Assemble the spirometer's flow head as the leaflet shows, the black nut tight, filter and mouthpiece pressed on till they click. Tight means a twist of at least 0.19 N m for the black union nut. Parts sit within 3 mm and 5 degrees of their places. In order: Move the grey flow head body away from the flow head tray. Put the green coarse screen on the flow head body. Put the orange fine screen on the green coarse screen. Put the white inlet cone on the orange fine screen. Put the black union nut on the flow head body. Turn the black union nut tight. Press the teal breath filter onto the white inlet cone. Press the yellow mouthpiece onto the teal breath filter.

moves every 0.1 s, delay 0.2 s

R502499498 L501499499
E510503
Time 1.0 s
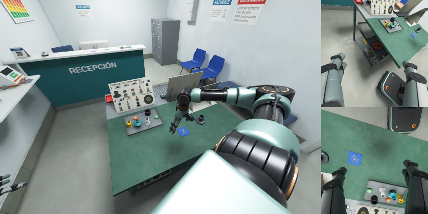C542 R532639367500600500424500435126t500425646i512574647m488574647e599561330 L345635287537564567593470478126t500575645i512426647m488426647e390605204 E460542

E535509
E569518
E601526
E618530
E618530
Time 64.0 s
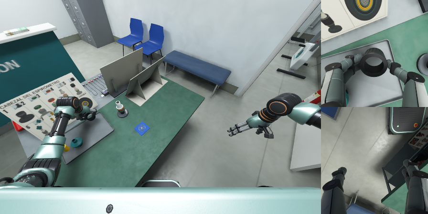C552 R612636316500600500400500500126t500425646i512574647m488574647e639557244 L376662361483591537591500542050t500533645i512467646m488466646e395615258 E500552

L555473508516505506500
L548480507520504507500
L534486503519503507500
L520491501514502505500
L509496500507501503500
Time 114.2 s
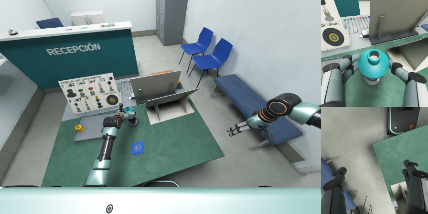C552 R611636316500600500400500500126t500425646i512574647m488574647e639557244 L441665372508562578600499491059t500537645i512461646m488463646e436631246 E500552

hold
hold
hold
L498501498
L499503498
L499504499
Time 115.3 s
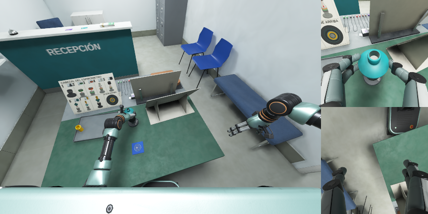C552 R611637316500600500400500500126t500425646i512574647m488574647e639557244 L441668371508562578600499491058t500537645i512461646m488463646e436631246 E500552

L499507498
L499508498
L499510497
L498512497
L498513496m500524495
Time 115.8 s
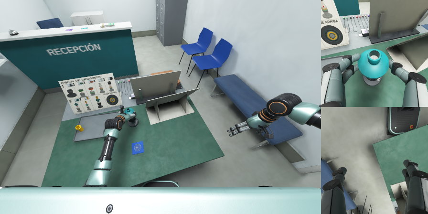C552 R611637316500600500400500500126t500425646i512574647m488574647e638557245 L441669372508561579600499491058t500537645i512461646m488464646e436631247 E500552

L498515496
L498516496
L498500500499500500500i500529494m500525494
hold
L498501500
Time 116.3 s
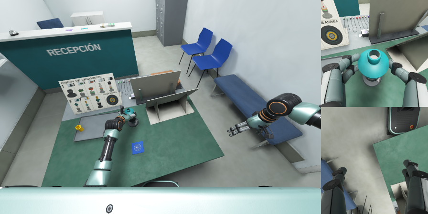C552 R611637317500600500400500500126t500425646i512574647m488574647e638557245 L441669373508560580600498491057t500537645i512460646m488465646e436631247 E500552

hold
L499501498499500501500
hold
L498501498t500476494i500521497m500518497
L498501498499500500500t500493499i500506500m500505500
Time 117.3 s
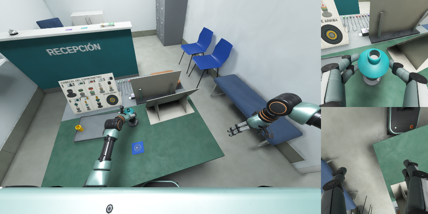C552 R611636316500600500400500500126t500425646i512574647m488574647e639557245 L441669371508562578600499491063t500540645i512458646m488463647e436631246 E500552

L500497499t500508501i500495500m500491500
L499496497i500498500
L498495490
L495493480
L489490469500497500500
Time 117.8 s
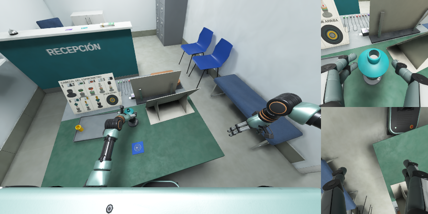C552 R611636316500600500400500500126t500425646i512574647m488574647e639557244 L441669371508562578600499491080t500549645i512452647m488453647e436631244 E500552

L480490462499493500500
L465494462498487501500
L451499468497481501500
L442503476497477501500
L439507482498476500500
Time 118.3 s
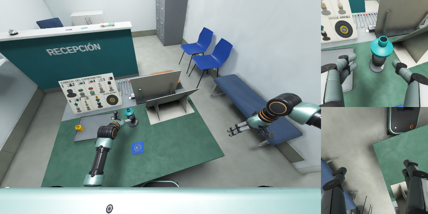C552 R611636316500600500400500500126t500425646i512574647m488574647e638557245 L430665354497564577600500504081t500550646i512452647m488452647e427630229 E500552

L437510488499476500500
L436511492499476500500
L437511495499476500500
L436513497499477500500
L435514500499478500500
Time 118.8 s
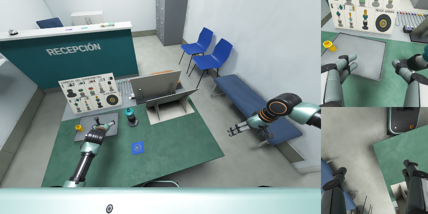C552 R612636316500600500400500500126t500425646i512574647m488574647e639557245 L401669347469566569591500541081t500550646i512452647m488452647e413626228 E500552

L435514502498479499500
L436514503497481498500
L438515504497483497500
L445514504497485497500
L455512504498488498500
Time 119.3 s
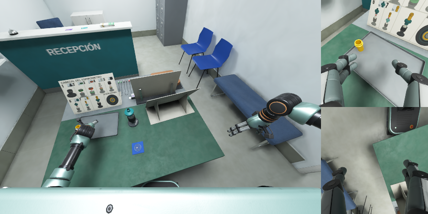C552 R612636316500600500400500500126t500425646i512574647m488574647e639557244 L364677347446569548568501574081t500550646i512452647m488452647e400621243 E500552

L470512504499493499500
L484511503500497500500
L494507501500499500500
hold
hold
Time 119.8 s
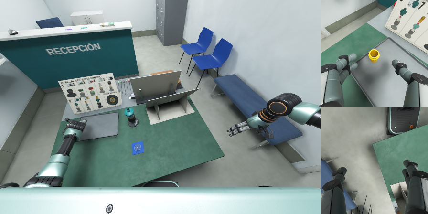C552 R612636316500600500400500500126t500425646i512574647m488574647e639557244 L346684349442572538556501583081t500550646i512452647m488452647e399619253 E500552

hold
hold
L498506501t500494500i500505500m500505500
L494513504501500501500t500487500i500512500m500512500
L491520507502500501500i500512500m500512500
L489522507t500491500i500511500m500511500
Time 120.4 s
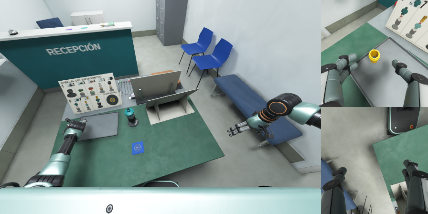C552 R612636316500600500400500500126t500425646i512574647m488574647e639557245 L346686350442572538556501583075t500546646i512454647m488455647e400619256 E500552

L489522507i500505500m500505500
R500499498 L490519506t500499500i500501500m500501500
L492514504t500491498i500507499m500507499
L495509502t500498500i500502500m500502500
L498504500t500492499i500507499m500507499
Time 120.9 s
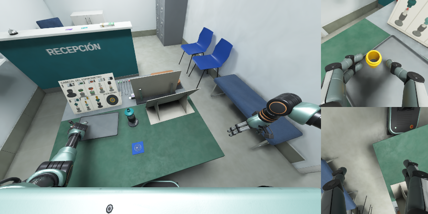C552 R612636316500600500400500500126t500425646i512574647m488574647e639557244 L340697354441571539556500583052t500535646i512466647m488466647e404616269 E500552

L500501499t500502500i500499500m500498500
L500499499m500498500
Lt500504501
Lt500496500i500504500m500504500
Lt500489500i500511500m500512500
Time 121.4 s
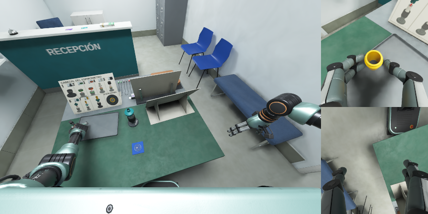C552 R612636316500600500400500500126t500425646i512574647m488574647e639557244 L339699354441571540556500583045t500531645i512470646m488469646e404615271 E500552

Lt500488500i500511500
Lm500507500
Lt500495498i500504499m500504499
Lt500486494i500510496m500510496
Lt500477489i500517493m500517493
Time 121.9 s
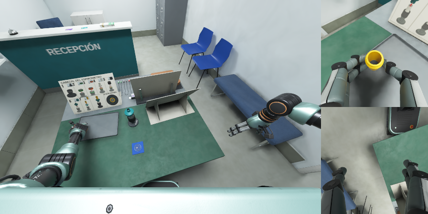C552 R612636316500600500400500500126t500425646i512574647m488574647e639557244 L339699355441571540556500583028t500523646i512478647m488478647e404615271 E500552

Lt500477490i500518494m500518494
L500497499t500477490i500519494m500518494
L500489499
L502480499
L512473499501504501500i500519493m500518493
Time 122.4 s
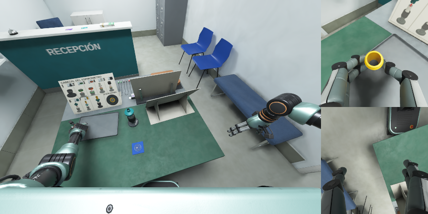C552 R612637316500600500400500500126t500425646i512574647m488574647e639557244 L339699355441571539556500583024t500520644i512479646m488480646e404616270 E500552

L522470500501508502500
L533468500502511502500
L543466501503515503500
L552465502503518503500
L555465502503519502500
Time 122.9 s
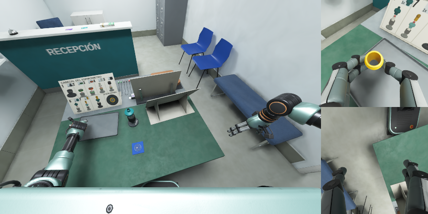C552 R612636316500600500400500500126t500425646i512574647m488574647e639557245 L348686355444569546563500577024t500520644i512479646m488480646e401619256 E500552

L557466503502520501500
L557466503501521501500
L558467504500521500500
L559468504500521499500
L560470504499521499500
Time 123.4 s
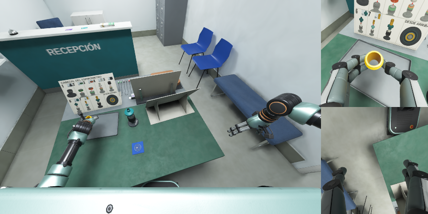C552 R612636316500600500400500500126t500425646i512574647m488574647e639557245 L377668357460565565586500552024t500520644i512479646m488480646e400621240 E500552

L561472504498522499500
L557474504497521499500
L552477504496519499500
L542482504496515499500
L531486503497512499500
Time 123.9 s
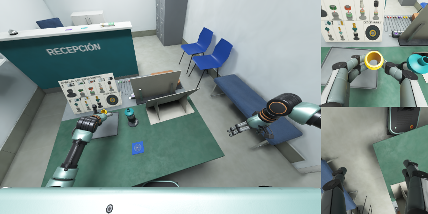C552 R612636316500600500400500500126t500425646i512574647m488574647e639557245 L408653359487567573599500517024t500520644i512479646m488480646e407625238 E500552

L519492501499507499500
L507496500500503499500
hold
hold
L499500499
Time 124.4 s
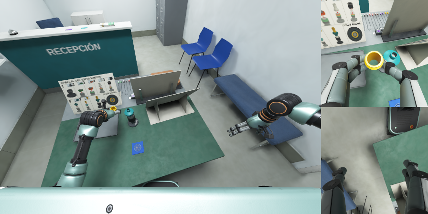C552 R611637316500600500400500500126t500425646i512574647m488574647e639556244 L423648360501570571600500499024t500520644i512479646m488480646e414627242 E500552

hold
hold
hold
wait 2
L507500503499500501500
L516500509498500501500
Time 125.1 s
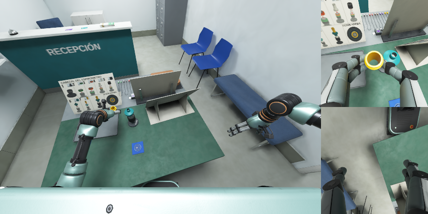C552 R612637316500600500400500500126t500425646i512574647m488574647e639556245 L423648360501571571600500499024t500520644i512479646m488480646e414627243 E500552

L526499516497500501500
L532500520497500501500
L534502520497500501500
L530504518497500501500
L517508509
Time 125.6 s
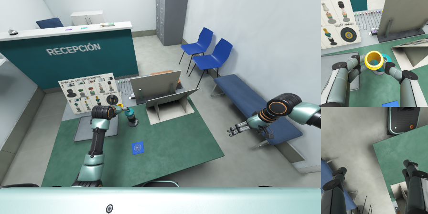C552 R612637316500600500400500500126t500425646i512574647m488574647e639556245 L435648368500573568600501499024t500520644i512479646m488480646e430630251 E500552

L505512502
L498512498t500478491
L498508499
L499504499
hold
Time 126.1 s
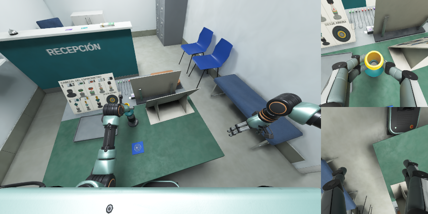C552 R611636316500600500400500500126t500425646i512574647m488574647e639556245 L441653371499575566600502499024t500520644i512479646m488480646e441630256 E500552

hold
hold
hold
hold
L498500499
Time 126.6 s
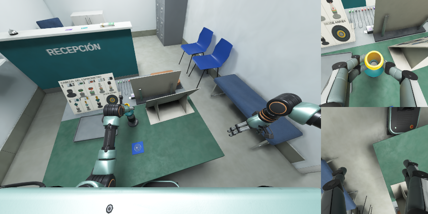C552 R611637316500600500400500500126t500425646i512574647m488574647e639556245 L441654371499575566600502499024t500520644i512479646m488480646e441630255 E500552

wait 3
L498501499
L498503499
L499505499
L499506498
L499507498
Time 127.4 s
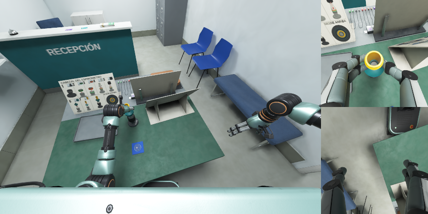C552 R611637316500600500400500500126t500425646i512574647m488574647e639556245 L441655372499575566600502499024t500520644i512479646m488480646e441630255 E500552

L498506499
L499506499i500520492
L499507498
L498509498
L498510498
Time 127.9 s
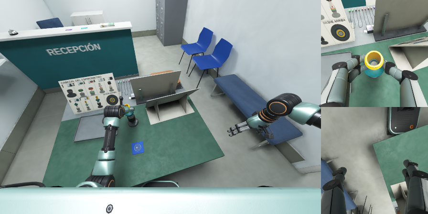C552 R611637316500600500400500500126t500425646i512574647m488574647e638556245 L441657372499574567600502499024t500520644i512479646m488480646e441630255 E500552

L498511497
L499511497
L499511497
L499500499500500500500
L498499499499500500500
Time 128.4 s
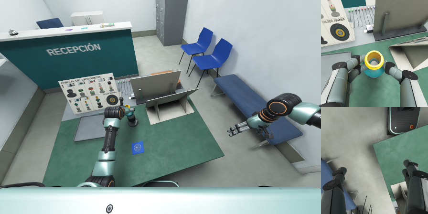C552 R611637316500600500400500500126t500425646i512574647m488574647e638557245 L441658372499574567600502499024t500521644i512479646m488480646e441630254 E500552

hold
hold
hold
hold
hold
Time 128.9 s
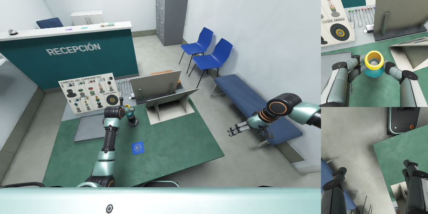C552 R611637316500600500400500500126t500425646i512574647m488574647e639556244 L441658371499574567600502499024t500521644i512480646m488480646e441630254 E500552

L499501499499500500500t500480492i500518493m500516494
Lt500491497i500508498m500507498
Lt500501500i500499500m500499500
Lt500502500i500498500m500498500
L499500499t500502500i500497500m500497500
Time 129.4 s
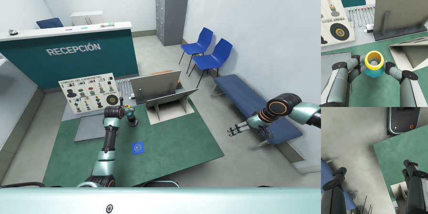C552 R611637316500600500400500500126t500425646i512574647m488574647e639556245 L441658371499575567600502499025t500522645i512479646m488480646e441630255 E500552

L499499499t500503500i500497500m500497500
Lt500509500i500492500m500492500
L499497497m500492500
L499495489t500506501m500494501
L499492478i500497501m500496501
